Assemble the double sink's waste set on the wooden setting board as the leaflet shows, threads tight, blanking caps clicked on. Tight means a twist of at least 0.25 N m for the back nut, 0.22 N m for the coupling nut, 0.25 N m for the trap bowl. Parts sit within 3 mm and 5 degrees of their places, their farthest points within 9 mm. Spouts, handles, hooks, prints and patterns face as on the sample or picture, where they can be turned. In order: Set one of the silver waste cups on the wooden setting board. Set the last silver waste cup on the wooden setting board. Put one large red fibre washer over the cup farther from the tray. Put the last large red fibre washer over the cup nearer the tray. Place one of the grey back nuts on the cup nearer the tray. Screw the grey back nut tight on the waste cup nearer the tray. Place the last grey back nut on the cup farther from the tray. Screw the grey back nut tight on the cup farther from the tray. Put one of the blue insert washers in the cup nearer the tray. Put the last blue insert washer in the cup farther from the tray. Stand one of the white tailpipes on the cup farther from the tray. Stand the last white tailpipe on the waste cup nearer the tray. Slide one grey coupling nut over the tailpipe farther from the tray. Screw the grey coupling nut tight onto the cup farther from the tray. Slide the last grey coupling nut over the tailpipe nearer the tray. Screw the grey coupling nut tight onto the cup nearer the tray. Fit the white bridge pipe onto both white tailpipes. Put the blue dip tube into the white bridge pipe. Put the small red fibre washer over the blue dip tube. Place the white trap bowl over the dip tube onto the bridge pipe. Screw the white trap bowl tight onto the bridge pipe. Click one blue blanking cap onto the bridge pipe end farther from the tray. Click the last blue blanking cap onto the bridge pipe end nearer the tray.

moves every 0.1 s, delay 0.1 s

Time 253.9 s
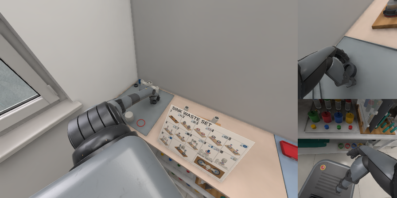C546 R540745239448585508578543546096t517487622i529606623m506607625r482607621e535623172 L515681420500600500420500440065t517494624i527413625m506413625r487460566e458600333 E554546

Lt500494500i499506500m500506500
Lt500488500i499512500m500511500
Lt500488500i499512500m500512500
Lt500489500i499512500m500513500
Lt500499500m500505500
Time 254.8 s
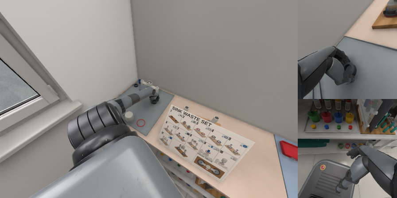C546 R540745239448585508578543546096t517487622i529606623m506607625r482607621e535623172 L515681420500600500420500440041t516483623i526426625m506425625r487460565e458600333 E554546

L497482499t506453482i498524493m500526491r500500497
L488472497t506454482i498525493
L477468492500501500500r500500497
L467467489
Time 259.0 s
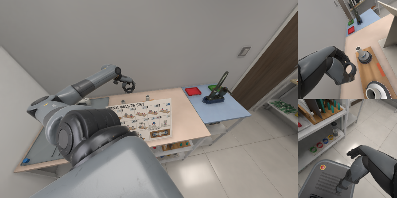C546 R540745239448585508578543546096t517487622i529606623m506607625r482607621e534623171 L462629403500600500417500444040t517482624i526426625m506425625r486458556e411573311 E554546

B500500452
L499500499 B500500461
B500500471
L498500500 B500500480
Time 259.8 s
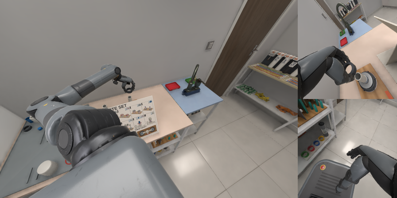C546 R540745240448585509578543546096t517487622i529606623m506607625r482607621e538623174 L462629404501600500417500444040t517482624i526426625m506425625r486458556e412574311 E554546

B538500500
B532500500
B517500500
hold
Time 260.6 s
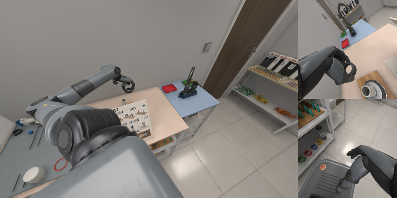C546 R541745240448585509578543546096t517487622i529606623m506607625r482607621e537623174 L462628404501600500417501444040t517482624i526426625m506425625r486458556e411574310 E554546

hold
hold
hold
hold
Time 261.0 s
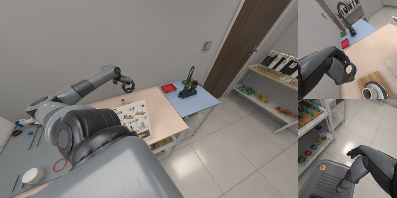C546 R540745239448585508578543546096t517487622i529606623m506607625r482607621e535623172 L461629403500600500417500444040t517482624i526426625m506425625r486458556e409573309 E554546

hold
R501504501e500504500 L502505501e500504500
R501512500e500512500 L501512500e500512500
R500519500e501519501 L499519500e500519500
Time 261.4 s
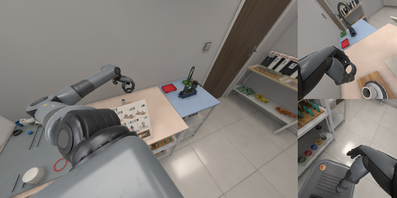C546 R539746239448585508578543546096t517487622i529606623m506607625r482607621e535624172 L461629403500600500417500444040t517482624i526426625m506425625r486458556e409575309 E554546

R499523500e502522502 L499522500e500522500
R500522500e500521500 L500521500e500521500
R500515500e497518497 L501515500e500517500
R500506500e497509497 L501506500
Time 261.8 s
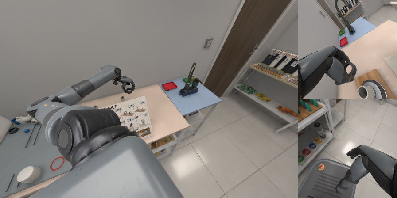C546 R540746239448585508578543546096t517487622i529606623m506607625r482607621e536624172 L461629403500600500417500444040t517482624i526426625m506425625r486458556e409574309 E554546

hold
hold
hold
hold
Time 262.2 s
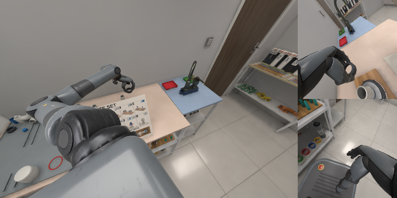C546 R540745239448585508578543546096t517487622i529606623m506607625r482607621e535623172 L461629403500600500417500444040t517482624i526426625m506425625r486458556e409573309 E554546

L492500495
L483500489
L476500484500501500500
L474500483
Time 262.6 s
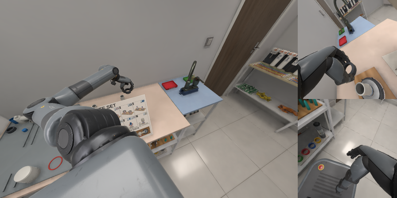C546 R540745239448585508578543546096t517487622i529606623m506607625r482607621e535623172 L456629400500600500417500444040t517482624i526426625m506425625r486458556e407574304 E554546

L477502485500501501500e495507481
L482505488e499513484
L490506494e501510491
L497506498e502506497
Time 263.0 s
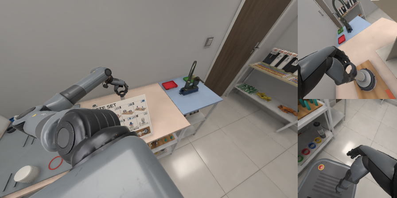C546 R540745239448585508578543546096t517487622i529606623m506607625r482607621e535623172 L447630394500600500416500445040t517482624i526426625m506425625r486458556e406578297 E554546

L500505500e501502500
L500503500
hold
L500500500
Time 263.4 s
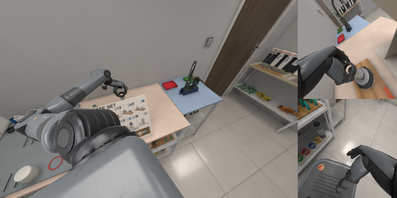C546 R540745239448585508578543546096t517487622i529606623m506607625r482607621e535623172 L447632394499600500416499446040t517482624i526426625m506425625r486458556e406578297 E554546

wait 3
R500499500 L500501500
R500495500e501495501 Le501497500
R500490500e501489501 Le502494500
R501487500e502486502 Le502491500
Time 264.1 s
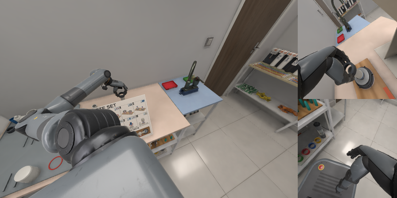C546 R540745239448585508578543546096t517487622i529606623m506607625r482607621e535622172 L447633394499600500416499446040t517482624i526426625m506425625r486458556e407578297 E554546

R500485500e501484501 Le502490500
R500484500e500484501 Le503489500
R500487500e500486500 L501500500e502491500
R500490500e501490500 L500499500e501493500
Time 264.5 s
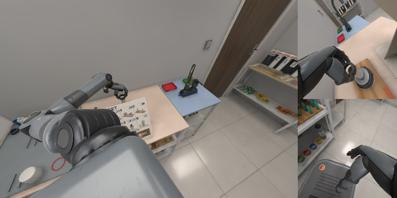C546 R540745239448585508578543546096t517487622i529606623m506607625r482607621e535623172 L447640394499600500416499446040t517482624i526426625m506425625r486458556e408581297 E554546

Re500495500
hold
hold
hold
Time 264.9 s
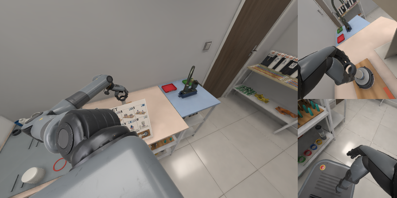C546 R540745239448585508578543546096t517487622i529606623m506607625r482607621e535623172 L447642394499600500416499446040t517482624i526426625m506425625r486458556e408582297 E554546

hold
Le498495501
Le495488502
Le495486503
hold
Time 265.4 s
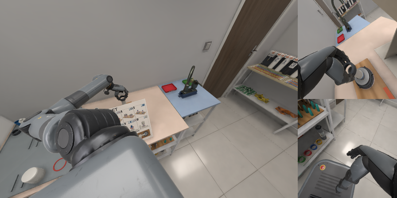C546 R540745239448585508578543546096t517487622i529606623m506607625r482607621e535623172 L447642394499600500416499445040t517482624i526426625m506425625r486458556e406578298 E554546

L500500500e498494500
hold
hold
L500501500
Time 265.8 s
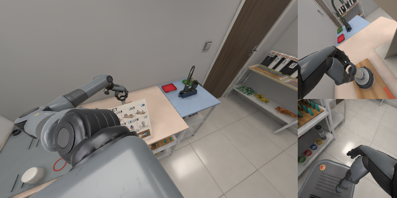C546 R540745239448585508578543546096t517487622i529606623m506607625r482607621e535623172 L447642394499600500416499445040t517482624i526426625m506425625r486458556e406577299 E554546

L501503500499500499500
L501504500
L501505501
L500505500499500500500
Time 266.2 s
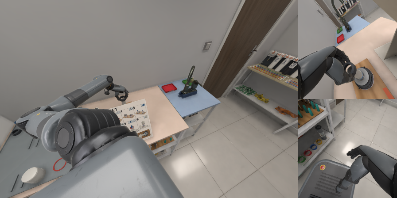C546 R540745239448585508578543546096t517487622i529606623m506607625r482607621e535623172 L447643394500600499416499446040t517482624i526426625m506425625r486458556e407577299 E554546

L500505500
L500505500
L500505500
L500505500
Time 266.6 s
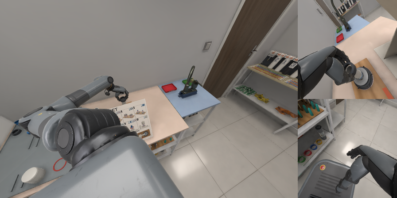C546 R540745239448585508578543546096t517487622i529606623m506607625r482607621e535623172 L447646394500600498416499446040t517482624i526426625m506425625r486458556e407578300 E554546

L500505500
L500505500
L500505500
L500505500
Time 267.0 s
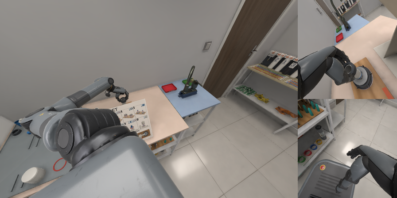C546 R540745239448585508578543546096t517487622i529606623m506607625r482607621e535623172 L447648394500600498416499446040t517482624i526426625m506425625r486458556e408579300 E554546

hold
hold
hold
L500507499
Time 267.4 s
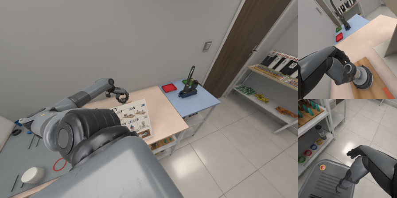C546 R540745239448585508578543546096t517487622i529606623m506607625r482607621e535623172 L447649394500600498416499446040t517482624i526426625m506425625r486458556e408580300 E554546

L500515499
L500519500
L501519501t504459485m500522492
L501519500
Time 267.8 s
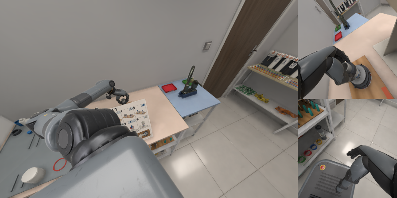C546 R540745239448585508578543546096t517487622i529606623m506607625r482607621e536623172 L447655394500600498416499446040t517482624i526426625m506425625r486458556e410583301 E554546

L501518500
L500515500
L500511500
hold
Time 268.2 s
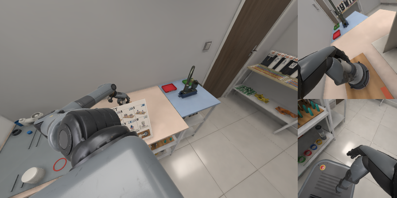C546 R540745239448585508578543546096t517487622i529606623m506607625r482607621e535623173 L447662394500600498416499446040t515483623i526427625m506425625r486458556e412586302 E554546

L500503500t507455482i498523493m500524491
Lt507454482m500525491
Lt507453481
hold
